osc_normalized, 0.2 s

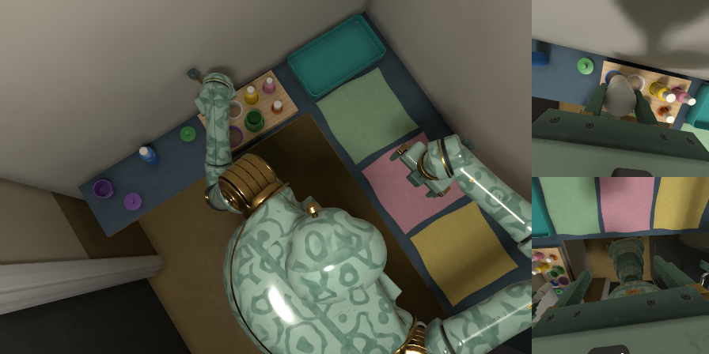R 348 5 412, 0 0 -100, 0 -100 0, 110. L 155 531 179, 2 21 -98, 98 -18 -2, 46. Base. Camera -31 123 1472, 11 11 -99, 73 -68 1

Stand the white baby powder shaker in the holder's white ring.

[0.000, 0.000, 0.000, 0.000, 0.000, 0.000, -1.00, 0.203, -0.038, -0.052, 0.000, 0.000, 0.000, 0.35, 0.000, 0.000, 0.000]
